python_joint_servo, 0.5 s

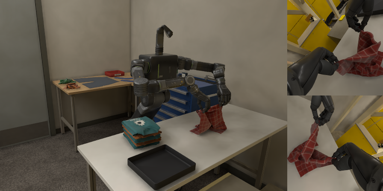R joints 76 33 -79 104 57 -63 36, 491 -26 989, 2 2 -100, 79 62 3, 0, tips 17 46 122, 21 58 126, 4 54 125, -13 51 121, -28 53 110. L joints 79 52 -80 111 63 -61 35, 492 163 998, 0 0 -100, -89 47 0, 0, tips 18 -46 121, 23 -59 126, 4 -54 124, -13 -52 122, -28 -53 109. Torso joints 342. Base. Camera 1322 -1121 1482, -77 57 -29, 59 81 2
right.servo_j([1.324, 0.569, -1.373, 1.823, 0.999, -1.108, 0.626])
right.gripper.move(0.000)
right.move_thumb(0.017, 0.046, 0.122)
right.move_index(0.021, 0.058, 0.126)
right.move_middle(0.004, 0.054, 0.125)
right.move_ring(-0.013, 0.051, 0.121)
right.move_little(-0.028, 0.053, 0.110)
left.servo_j([1.373, 0.909, -1.402, 1.930, 1.099, -1.067, 0.607])
left.gripper.move(0.000)
left.move_thumb(0.018, -0.046, 0.121)
left.move_index(0.023, -0.059, 0.126)
left.move_middle(0.004, -0.054, 0.124)
left.move_ring(-0.013, -0.052, 0.122)
left.move_little(-0.028, -0.053, 0.109)
torso.move(0.342)
base.move(0.000, 0.000, 0.000)

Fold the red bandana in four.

right.servo_j([1.399, 0.589, -1.324, 1.827, 1.006, -1.254, 0.767])
right.move_thumb(0.018, 0.062, 0.114)
right.move_index(0.020, 0.043, 0.120)
right.move_middle(0.005, 0.049, 0.122)
left.servo_j([1.474, 0.856, -1.393, 1.900, 1.094, -1.195, 0.764])
left.move_thumb(0.018, -0.061, 0.114)
left.move_index(0.020, -0.043, 0.120)
left.move_middle(0.004, -0.050, 0.122)
torso.move(0.341)
